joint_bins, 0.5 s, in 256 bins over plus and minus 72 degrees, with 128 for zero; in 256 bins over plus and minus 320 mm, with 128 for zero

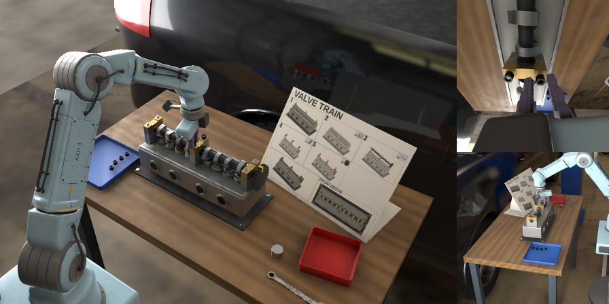R joints -21 33 -27 94 -2 67 45, 587 23 194, 0 -1 -100, -96 -26 0, 21. Torso joints 493. Base. Camera -224 -666 1030, 63 44 -64, 57 -82 0

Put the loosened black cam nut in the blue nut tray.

110 135 96 130 147 135 212 73 128 128 128 128
